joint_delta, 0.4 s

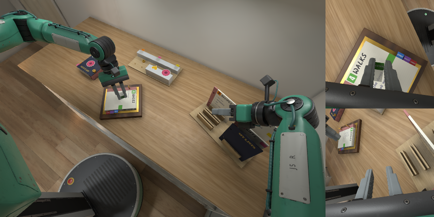R joints 73 53 -75 76 -55 80 -37, 648 -291 187, -12 71 -69, 77 -38 -52, 24. L joints 65 40 -80 111 87 -73 -47, 478 73 96, -16 -38 -91, -92 40 0, 18. Torso joints 664. Base. Camera 344 -337 659, 33 36 -87, 70 -71 -3

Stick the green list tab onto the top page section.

R569472482358404567290500 L488468469513506470371498 T499 B500500500
